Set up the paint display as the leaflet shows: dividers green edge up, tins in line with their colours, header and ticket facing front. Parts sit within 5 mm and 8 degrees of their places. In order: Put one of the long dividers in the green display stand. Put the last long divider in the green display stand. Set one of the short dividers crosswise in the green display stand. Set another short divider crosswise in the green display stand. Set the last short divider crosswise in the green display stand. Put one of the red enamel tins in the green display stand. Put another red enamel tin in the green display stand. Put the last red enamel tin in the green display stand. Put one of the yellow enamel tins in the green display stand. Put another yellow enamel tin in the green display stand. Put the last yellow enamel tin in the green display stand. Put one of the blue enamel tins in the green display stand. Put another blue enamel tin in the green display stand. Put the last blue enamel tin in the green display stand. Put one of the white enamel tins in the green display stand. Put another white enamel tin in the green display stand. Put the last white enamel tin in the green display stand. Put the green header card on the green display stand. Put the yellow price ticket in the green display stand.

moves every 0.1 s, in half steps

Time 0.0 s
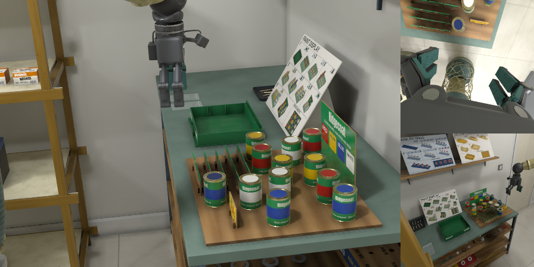C522 R482598559500600500498500400112e405505473

hold
B500500502
B500500509
B500500518
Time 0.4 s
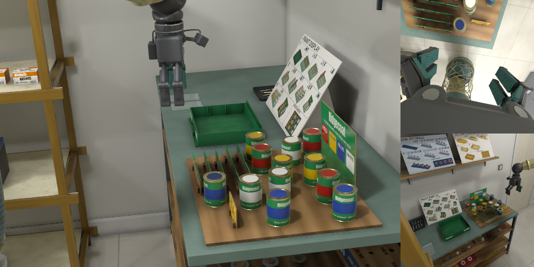C522 R481598561500600501499501400112e406505473

B500500527
R500500504 B500500534
B500500543
R499500503 B500500551
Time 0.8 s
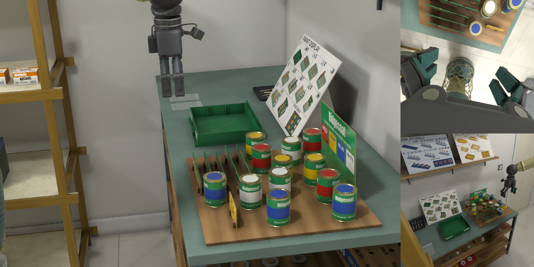C522 R479598579500600501510501401112e413505482

B500500557
R499500503 B500500564
B500500569
B500500574
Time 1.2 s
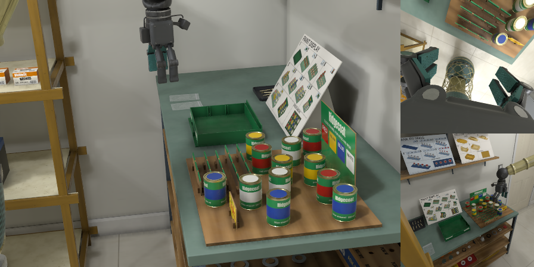C522 R472598605500600501527501404112e425505500

R499500503 B500500577
B500500581
B500500582
B500500583
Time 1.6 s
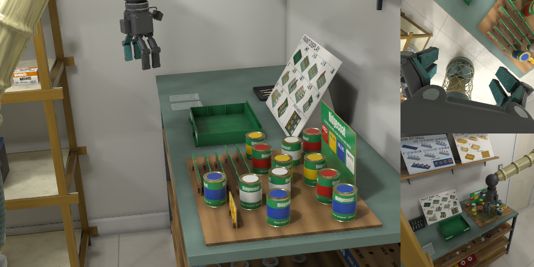C522 R452598643500600501551500414112e433505526

B500500584
B500500582
B500500581
B500500577
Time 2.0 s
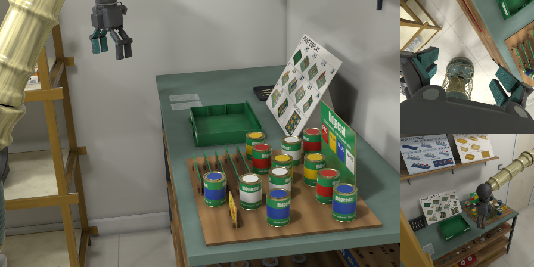C522 R426598672500600500571500429112e436505554

B500500574
B500500570
B500500564
B500500558
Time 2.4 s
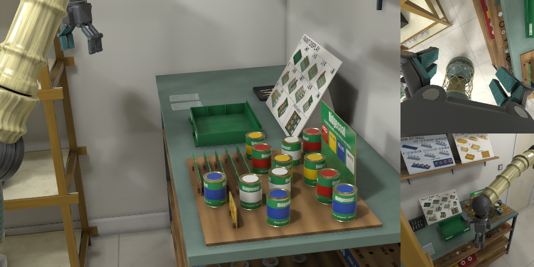C522 R399598690500600500584500445112e433505578

R502500499 B500500550
B500500544
B500500536
B500500526
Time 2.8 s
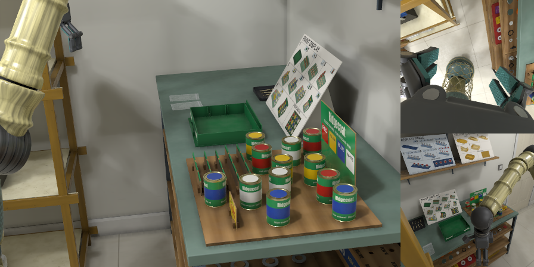C522 R382598699500600500590500456112e429505592

R501498497 B500500518
B500500509
R504500498 B501500498
R502500499 B505500484
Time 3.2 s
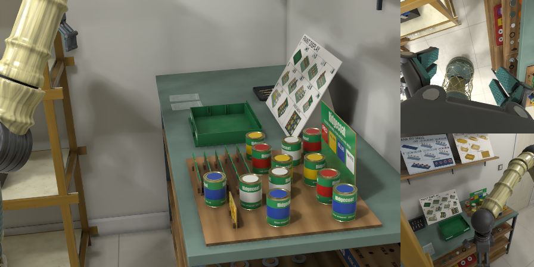C522 R380598699500600500590500457112e428505595

B510500469
R503500501 B515499454
R504502500 B518499442
R504500498 B521499434
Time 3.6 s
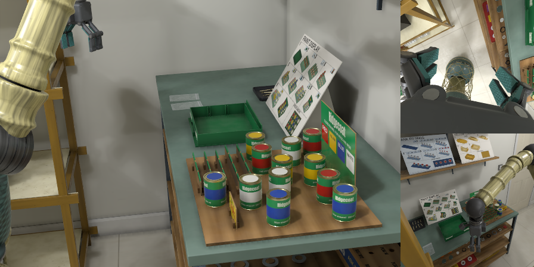C522 R405598695500600501583500444112e435505586

B522499430
B523498427
R499500498 B523498429
B521499438
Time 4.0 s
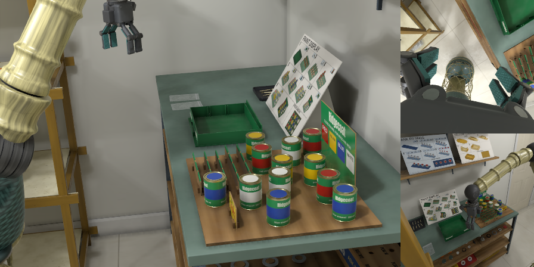C522 R439598683500600501570501428112e445505570

B517499448
B513499459
R496498502 B508500473
B504500488
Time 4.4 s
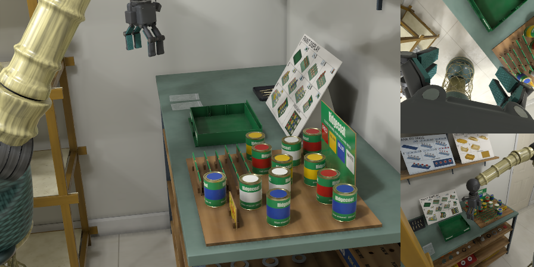C522 R454598674500600501562501421112e450505559

R495500504
hold
hold
hold
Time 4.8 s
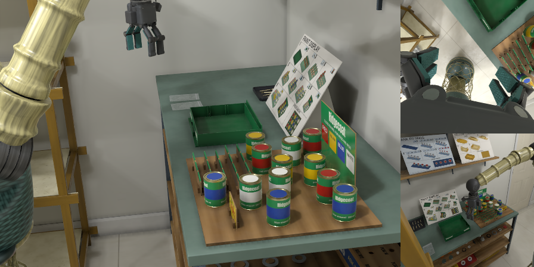C522 R454598675500600501561501421112e450505560

hold
R498494501e500494500
R498482501e500482500
R500470500e500470500
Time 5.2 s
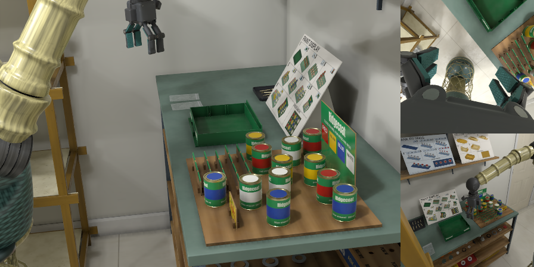C522 R454596675500600501562501421112e450504560

R500460500e500462500
R498452501e497458499
R498448501e496456497
R500454500e499458498
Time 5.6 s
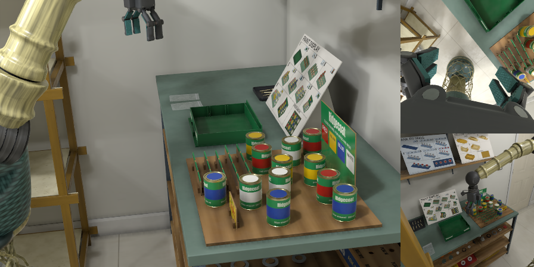C522 R454587675500600501562501421112e449495559

R500458500e500458500
R500460500e500458500
R500456500e500458500
R500460500e500460500
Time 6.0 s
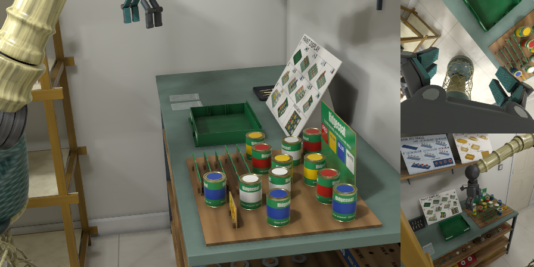C522 R454576675500600501562501421112e449486559

R500460500e500460500
R500460500e500458500
R498458501e500458500
R497460499e500458500
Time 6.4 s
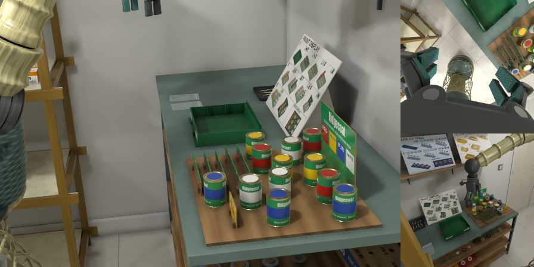C522 R454568675500600501562501421112e449477559

R498458501e500458500
R500460500e500460500
R500460500e500460500
R500460500e500460500
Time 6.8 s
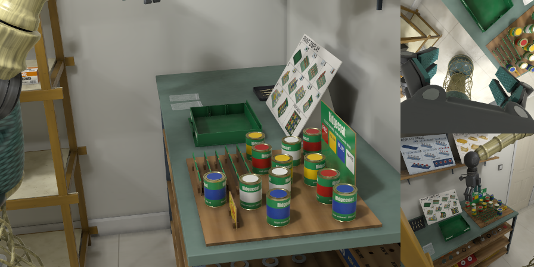C522 R454560675500600501562501421112e449468559

R500464500e503460501
R500474500e504464503
Re504480503
R498498501
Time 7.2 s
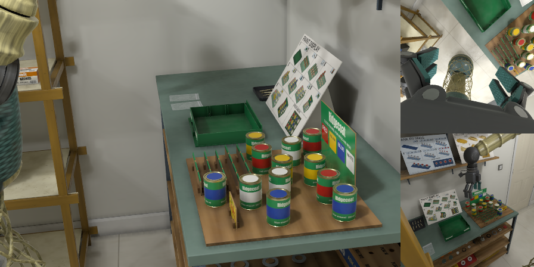C522 R454555675500600501561500421112e450461560

hold
hold
hold
R512518488500490500460
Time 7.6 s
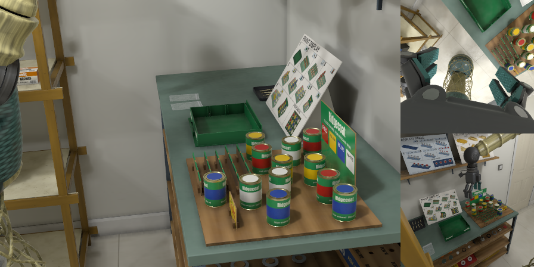C522 R454555675500600501562501422112e450462560

R527540472500480500460
R540560459500472500460
R548568451500468500460e559534466
R549574448500466500460e564540463
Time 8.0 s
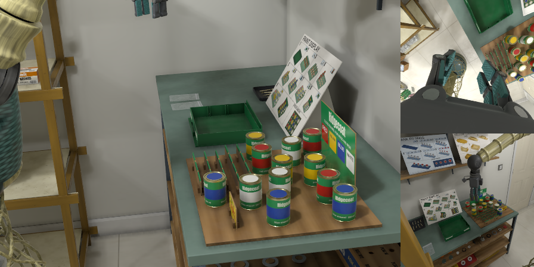C522 R463568666500600501577500437057e459467554

R550576447500468500460e562542462
R549574448500468500500
R550576446500468500500
R550576447500470500500
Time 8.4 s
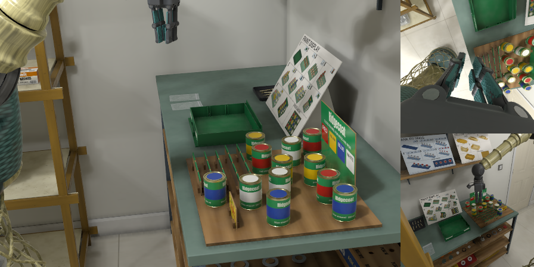C522 R474585654500600501590501457020e471476546

R550576447498472501500e552546464
R549576448499474498500e550548465
R550576447499474498500
R549576448500476500500
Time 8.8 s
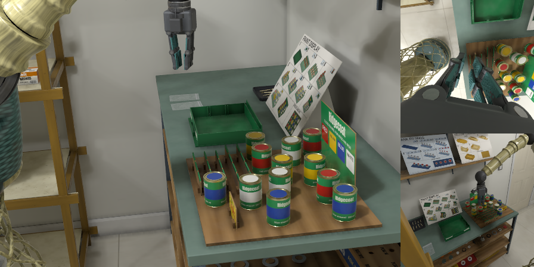C522 R485601643499600500597501476020e482486538

R550576447500478500500
R550576447500478500500e537548465
R549574448499478498500e536550463
R549574448499480498500
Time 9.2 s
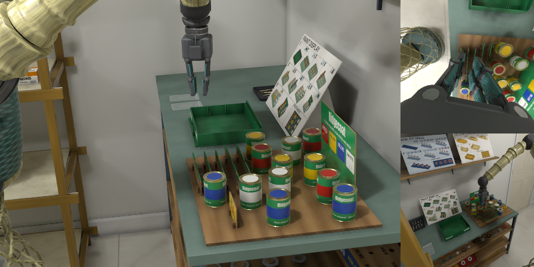C522 R496618632500600500600500492020e490496531

R550576446500482500500
R550574447500484500500
R549576448499484498500e526548470
R549574450499486498500e526550470
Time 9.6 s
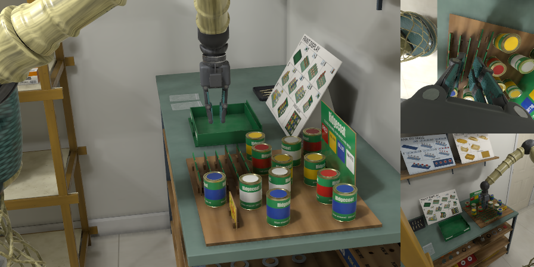C522 R506633622499600500600501503020e497507524

R546570452500488500500e522546472
R539562457500490500500e518538478
R532550465499492498500e514532482
R525538473
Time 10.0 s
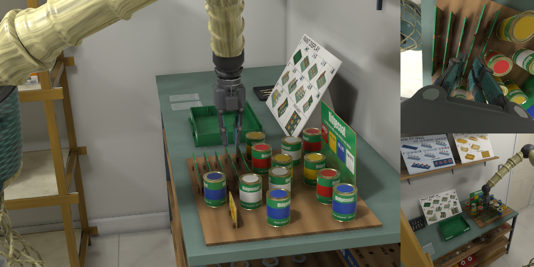C522 R516647612499600500599501511020e501516519

R518526483501498497500
R509514491502498499500
hold
hold
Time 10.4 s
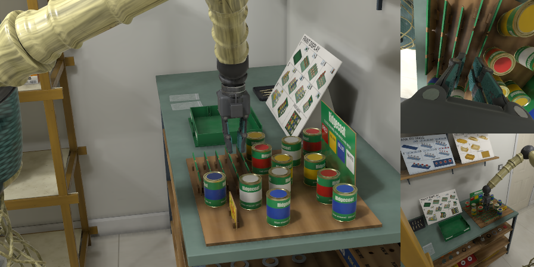C522 R518650610500600501599500512020e502518517

hold
hold
hold
R498498501
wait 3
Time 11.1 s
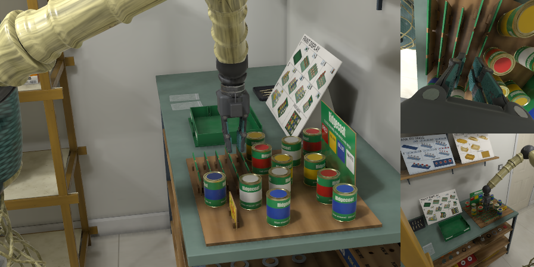C522 R518650610500600500599500512020e502518517

R497522499
R496544500
R494556501e514524524
R494556501e514526524
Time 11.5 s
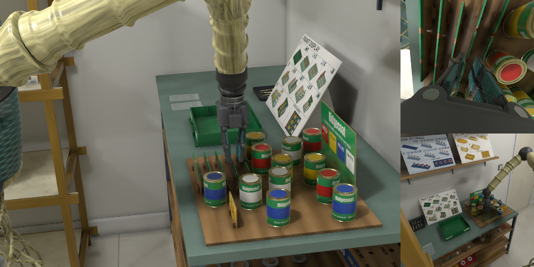C522 R517659610500600500599500512020e503521521

R495552498499500498500e512524521
R495542498
R496524502
hold
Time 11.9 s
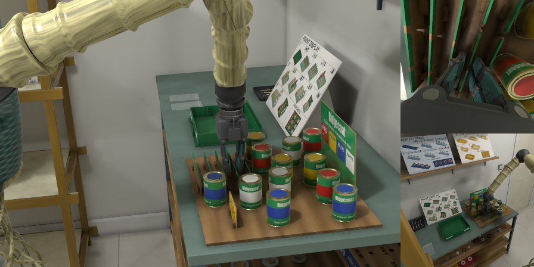C522 R516667610500600500599500512020e505525525

hold
hold
hold
R500500500500500500480
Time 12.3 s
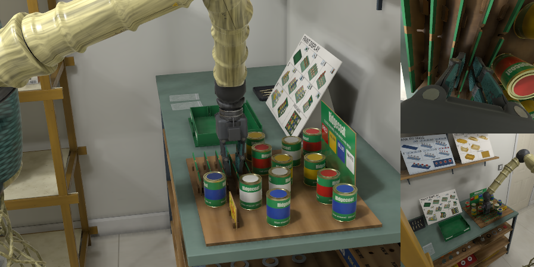C522 R516667610500600500599500512020e505525525

hold
hold
hold
hold
hold
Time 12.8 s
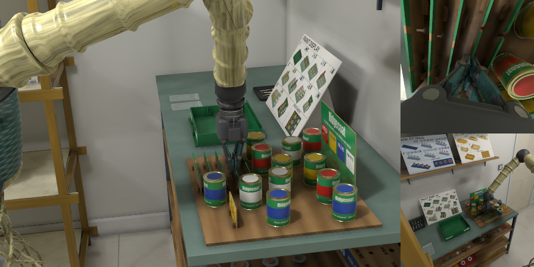C522 R516667610500600500599500512002e505525525

R498482501
R498464501
R498450501e489476476
R498444505e489478476
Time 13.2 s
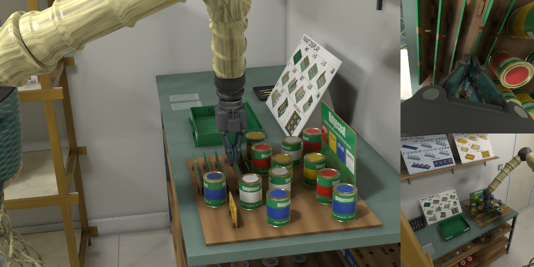C522 R516659610501600500599499512002e504522522

R502450532
R505460566
R505478590
R507488603e506506583
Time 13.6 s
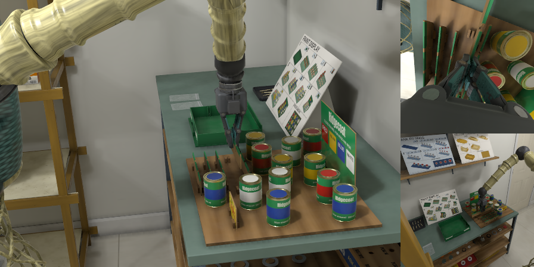C522 R517652622500600500599500512002e503518530

R506496606e507516585
R507500603e504518589
R508502607e501518590
R507500608e498522589
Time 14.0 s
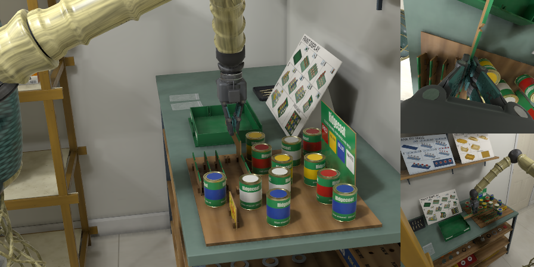C522 R519652648500600499599500512002e504522550

R505500608e494522587
R506500606e492524586
R507500603e489528585
R507500605e487530581
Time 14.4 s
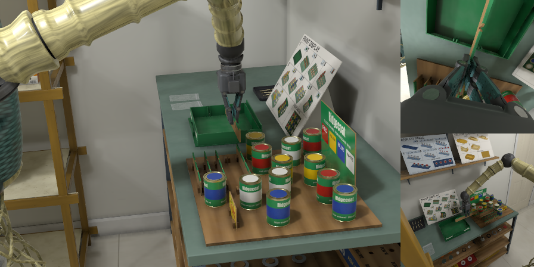C522 R520652670500600499599500512002e502528569

R507500608e483532586
R507500605501502497500e480534585
R507500603e479540581
R507500599
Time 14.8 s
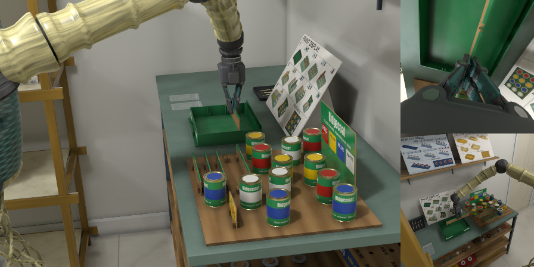C522 R521652690500600499599500511002e498536587

R504502584
R503504572
R503504554
R502506537502500499500
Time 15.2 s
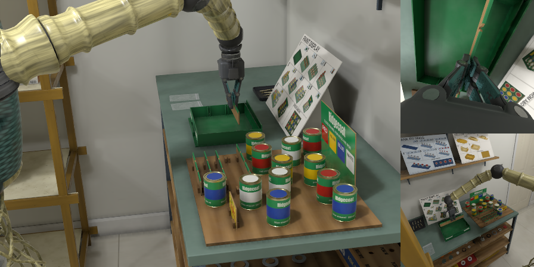C522 R521653707500600499599500511002e493544601

R503504516
R500502504
hold
hold
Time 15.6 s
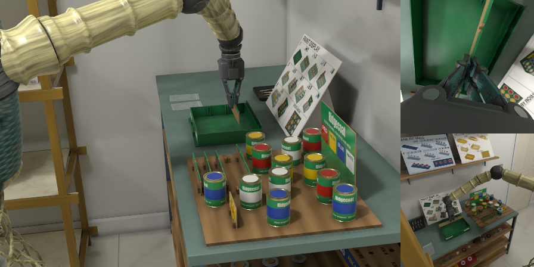C522 R521653708500600500599500511002e492545603

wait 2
R502500499
hold
R501500497
hold
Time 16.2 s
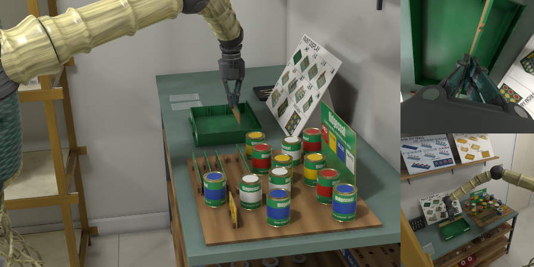C522 R522653708500600500599500511002e492545603

hold
hold
R495500498
R491502495
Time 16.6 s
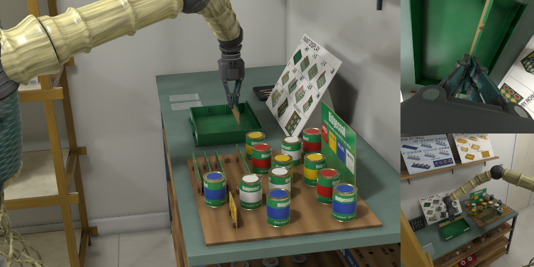C522 R521654707500600500599500511002e492545602

R493508494
R496516497
R498522501
R498522501
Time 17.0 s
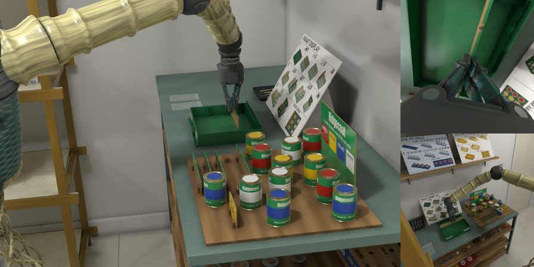C522 R521656707500600500599500511002e492546603

R500520500e504518500
R500520500
R500528500
R498538501
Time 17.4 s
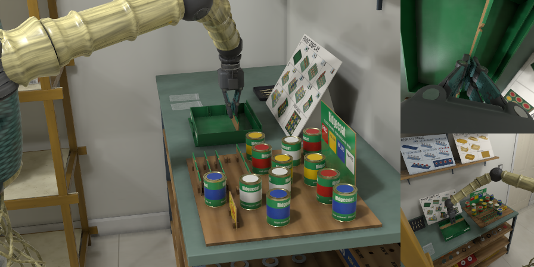C522 R521663707500600500599500511002e493549603

R498538501
R499528498
R499516498
hold
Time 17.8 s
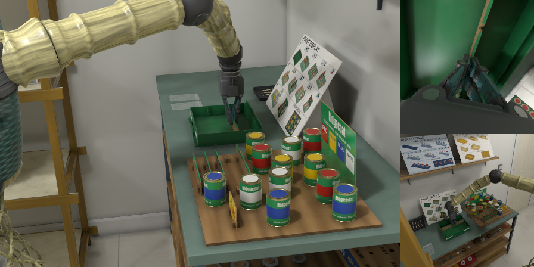C522 R521668707501600500599499511002e493553605

hold
R498502501500500500514
hold
hold
hold
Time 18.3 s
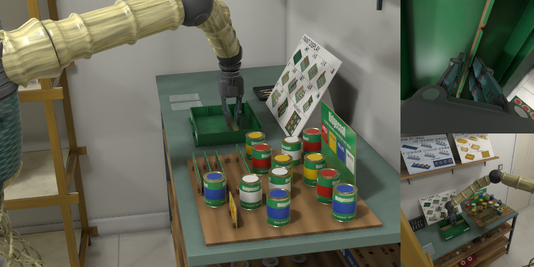C522 R521668707500600500599500511020e493553605

hold
hold
R500496500
R500478500
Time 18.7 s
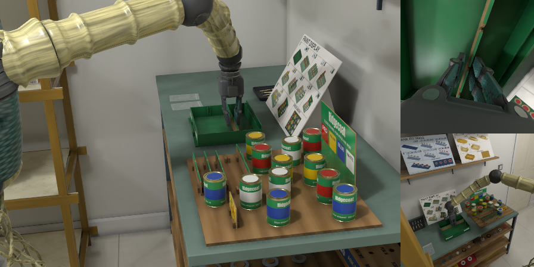C522 R521668707500600500599500511020e493553605

R499454498
R499428498e504460480
R501414493
R503414470
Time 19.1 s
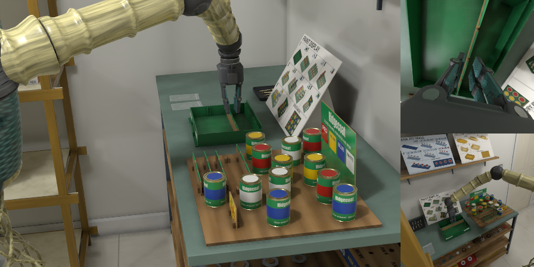C522 R521657707501600500599499510020e493545601

R504424443
R504448414e524440416
R505472398
R508490390499500503500
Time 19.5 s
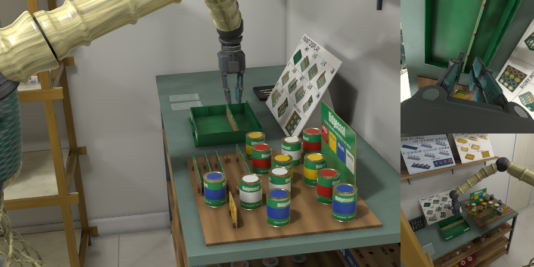C522 R522643690501600501599499511020e497531585

R506496391e524468405
R506500391e523476403
R505500389
R507500388
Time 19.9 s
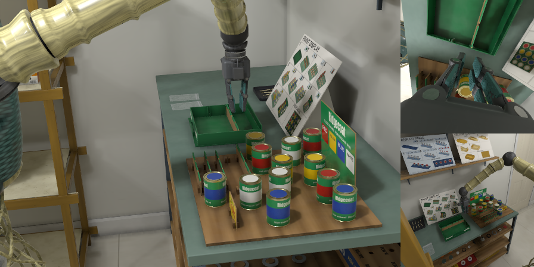C522 R523642667501600501599499511020e502524565

R505502389e510480405
R504500392e509486403
R506500391e505488403
R506500391e500488402
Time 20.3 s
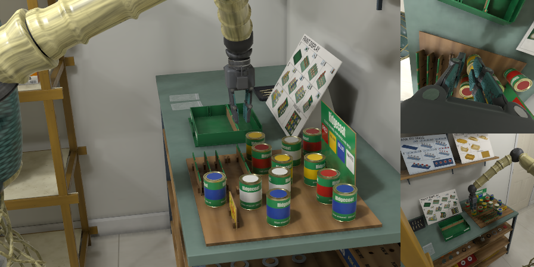C522 R525642643501600501599499511020e504520543

R506500391e498492402
R507498393
R505500394
R505504394498498501500e489504401
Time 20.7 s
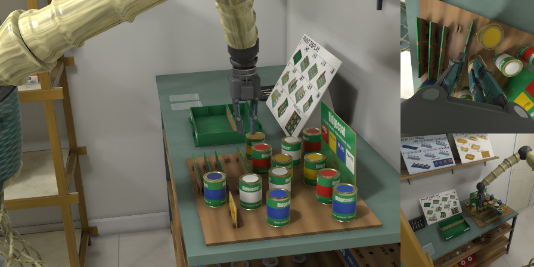C522 R527642620501600501599499511020e502518522

R506510400e490512408
R504518414e491516420
R503526432e494516445
R503530459
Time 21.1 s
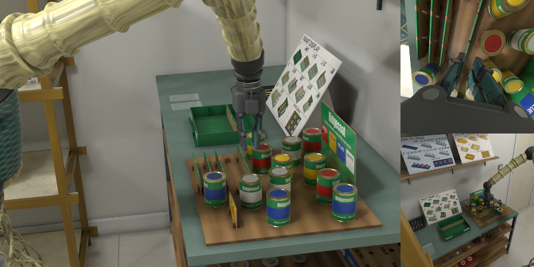C522 R528646601500600501599500512020e501522505

R500528480
R499518494500500500500
R499506498
hold
